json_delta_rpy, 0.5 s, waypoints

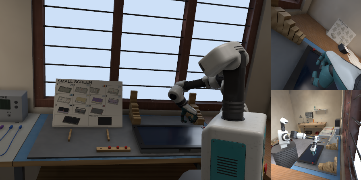R 336 -596 903, -2 -2 -100, -81 -58 3, 10, tips 17 29 106, 18 65 108, 6 43 74, -9 40 66, -21 39 60. Base. Camera -41 747 1433, 48 -84 -25, -85 -52 8

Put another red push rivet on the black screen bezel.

{"arm": {"position": {"x": 4.4, "y": 0.9, "z": -1.3}, "rotation": {"roll": -0.1, "pitch": 0.3, "yaw": 0.0}, "thumb": {"thumb_x": -0.2, "thumb_y": -0.6, "thumb_z": 0.2}, "index": {"index_x": -0.1, "index_y": -0.1, "index_z": -0.1}, "middle": {"middle_x": -0.1, "middle_y": 0.1, "middle_z": 0.2}, "ring": {"ring_x": 0.0, "ring_y": 0.1, "ring_z": -0.4}, "little": {"little_x": 0.2, "little_y": 0.0, "little_z": 0.0}}, "base": {"forward": 81.9, "left": 74.3, "turn_left": 8.8}}
